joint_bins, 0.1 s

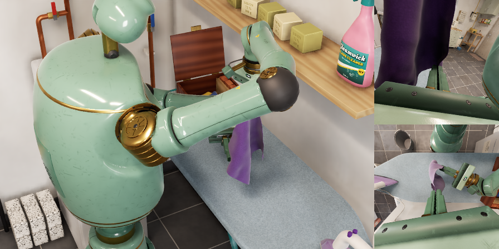R joints 127 31 -107 109 -93 100 -155, 397 -115 1196, -2 -1 -100, -28 96 0, 2. L joints 36 17 -50 94 125 -74 -49, 352 -90 1018, -32 -92 -23, -95 33 0, 2. Torso joints 402. Base. Camera -268 -1173 2016, 33 75 -58, 91 -41 -1

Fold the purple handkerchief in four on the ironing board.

128 128 128 128 128 129 135 10 129 133 126 136 121 131 136 0 128 128 128 128
